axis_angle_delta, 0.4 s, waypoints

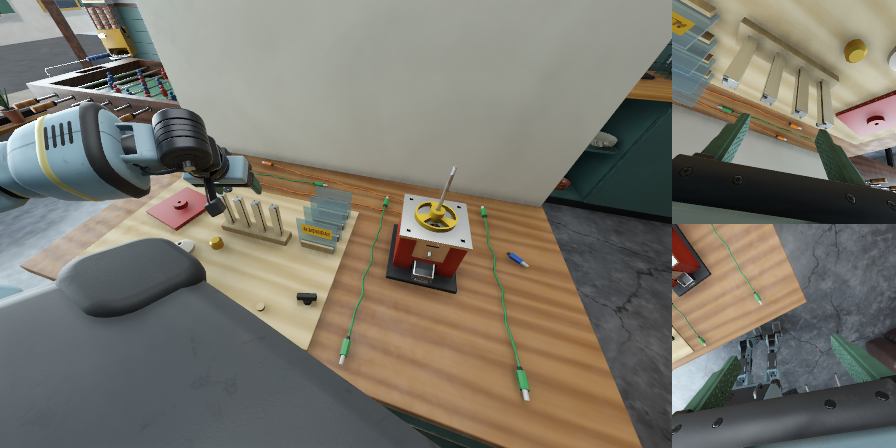R 378 -280 406, -1 1 -100, 0 -100 -1, 110. L 424 480 173, 47 29 -84, -53 85 -1, 80. Base. Head 32 45. Camera 155 43 520, 60 37 -71, 53 -85 0

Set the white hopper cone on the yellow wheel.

right position: 0.0 0.0 0.0; rotation: -0.93 0.36 0.00 0.1
left position: -9.9 9.8 -1.2; rotation: 0.03 0.08 1.00 9.0
base: 0.0 0.0 0.0
